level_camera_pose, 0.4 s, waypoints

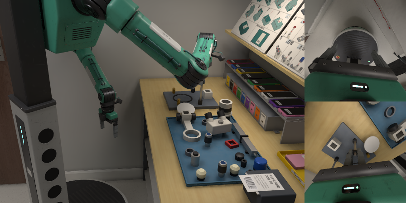R 255 552 1394, -1 100 -1, -48 -1 -88, 15. L -221 842 1399, 0 100 0, 68 0 -73, 110. Base. Camera 1494, 1 43 90, 100 -2 0
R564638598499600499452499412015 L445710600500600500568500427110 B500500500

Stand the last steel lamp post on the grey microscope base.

R564640599499600499452499412000 L445711600500600500568500427110
